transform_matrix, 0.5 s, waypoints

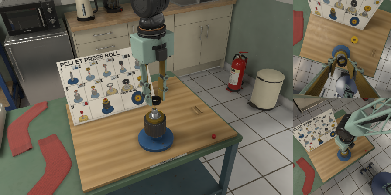R 732 345 236, 1 -1 -100, 16 -99 1, 43. Camera 84 617 719, 77 -28 -57, -38 -92 -5
matrix: 0.987 0.160 0.006 0.732 0.160 -0.987 -0.012 0.345 0.004 0.013 -1.000 0.236; gripper: 0.043

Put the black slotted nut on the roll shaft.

matrix: 0.986 0.169 0.003 0.730 0.169 -0.986 -0.003 0.350 0.002 0.003 -1.000 0.221; gripper: 0.034
